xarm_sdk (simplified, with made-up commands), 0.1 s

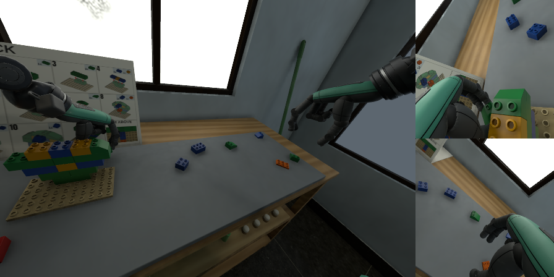R 404 -424 220, 0 0 -100, 100 8 0, 54, tips 15 12 124, 24 82 126, 6 81 125, -10 40 66, -22 40 59. L 656 36 61, 0 0 -100, -55 84 0, 26, tips 15 -25 124, 23 -66 125, 6 -66 125, -10 -40 61, -21 -40 55. Base. Head -28 12. Camera 260 -44 342, 71 -47 -52, -44 -88 19
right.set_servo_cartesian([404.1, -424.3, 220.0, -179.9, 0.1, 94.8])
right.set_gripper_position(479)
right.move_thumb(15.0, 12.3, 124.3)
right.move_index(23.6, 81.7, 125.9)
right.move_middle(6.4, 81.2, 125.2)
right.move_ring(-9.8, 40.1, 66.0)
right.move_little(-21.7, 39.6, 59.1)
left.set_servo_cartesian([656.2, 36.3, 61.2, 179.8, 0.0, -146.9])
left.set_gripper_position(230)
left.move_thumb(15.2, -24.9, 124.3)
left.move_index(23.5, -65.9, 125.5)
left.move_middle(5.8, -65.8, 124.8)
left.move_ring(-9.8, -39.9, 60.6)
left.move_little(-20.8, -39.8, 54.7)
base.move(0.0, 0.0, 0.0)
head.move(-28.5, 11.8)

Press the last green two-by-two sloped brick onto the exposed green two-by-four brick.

right.set_servo_cartesian([403.9, -424.5, 220.0, -179.9, 0.1, 94.9])
right.set_gripper_position(481)
right.move_thumb(15.3, 12.6, 124.3)
right.move_index(23.5, 81.8, 125.9)
right.move_little(-21.6, 39.6, 59.2)
left.set_servo_cartesian([655.6, 38.9, 116.7, 179.8, 0.0, -145.9])
left.set_gripper_position(102)
left.move_thumb(17.9, -49.3, 117.2)
left.move_index(21.9, -52.7, 121.6)
left.move_middle(5.4, -53.8, 120.2)
left.move_ring(-9.9, -40.0, 59.1)
left.move_little(-20.9, -39.3, 54.2)
base.move(0.0, -0.1, 0.0)
